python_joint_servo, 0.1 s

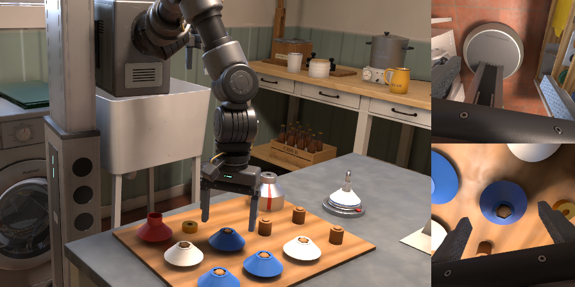R joints 35 126 -107 105 -21 15 34, 0 -712 74, 0 -1 -100, -64 77 0, 91. L joints 121 -3 -89 124 -71 25 -139, 316 -17 263, 0 0 -100, 0 -100 0, 110. Torso joints 716. Base. Camera -537 -1473 536, 52 80 -30, 85 -53 6
right.servo_j([0.610, 2.195, -1.874, 1.827, -0.368, 0.256, 0.594])
right.gripper.move(0.091)
left.servo_j([2.112, -0.054, -1.547, 2.161, -1.242, 0.437, -2.418])
left.gripper.move(0.110)
torso.move(0.716)
base.move(0.000, 0.000, 0.000)

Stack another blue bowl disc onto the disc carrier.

right.servo_j([0.616, 2.184, -1.882, 1.822, -0.365, 0.250, 0.596])
left.servo_j([2.112, -0.054, -1.547, 2.160, -1.242, 0.438, -2.418])
